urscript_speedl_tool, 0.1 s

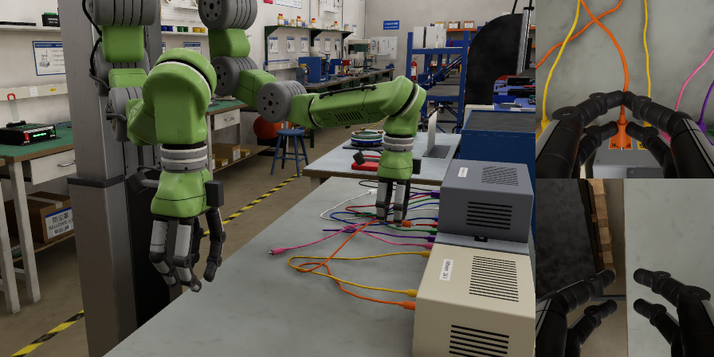R -110 296 627, 0 100 0, 41 0 91, 18, tips 18 -17 147, 18 17 147, -18 17 147, -18 -17 147. L 259 355 1014, -3 100 1, 41 0 91, 0, tips 18 3 146, 18 -7 146, -18 -13 145, -18 8 145. Base. Camera 487, 0 25 97, 100 2 0

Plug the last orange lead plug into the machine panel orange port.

speedl(in_tool([0.000, 0.000, 0.000, 0.00, 0.00, 0.00]), a=5) # right
rq_move(219) # right
set_thumb([0.000, 0.000, 0.000]) # right
set_index([0.000, 0.000, 0.000]) # right
set_middle([0.000, 0.000, 0.000]) # right
set_ring([0.000, 0.000, 0.000]) # right
speedl(in_tool([-0.045, -0.003, 0.141, 0.00, 0.00, 0.00]), a=5) # left
rq_move(255) # left
set_thumb([0.000, 0.000, 0.000]) # left
set_index([0.000, 0.000, 0.000]) # left
set_middle([0.000, 0.000, 0.000]) # left
set_ring([0.000, 0.000, 0.000]) # left
set_base([0.000, 0.000, 0.00])
